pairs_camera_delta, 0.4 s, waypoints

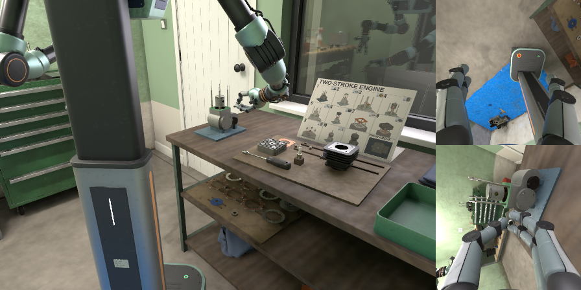R 101 -185 1322, -59 13 80, 50 84 23, 0, tips 0 -9 146, 12 9 147, -12 5 146. L -525 -158 1168, 3 92 40, 100 1 -9, 126, tips 0 75 145, 12 -74 147, -12 -74 147. Base. Camera 540, -2 -92 -40

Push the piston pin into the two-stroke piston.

R: position x=-12 y=-40 z=+35 rotation rx=-1.0 ry=-4.7 rz=+19.3 thumb thumb_x=+0 thumb_y=+4 thumb_z=-1 index index_x=+0 index_y=-4 index_z=-1 middle middle_x=+0 middle_y=-1 middle_z=-1 | L: position x=+0 y=+0 z=+0 rotation rx=+0.1 ry=+0.0 rz=+0.0 | base forward=+0 left=+0 turn_left=+0.0
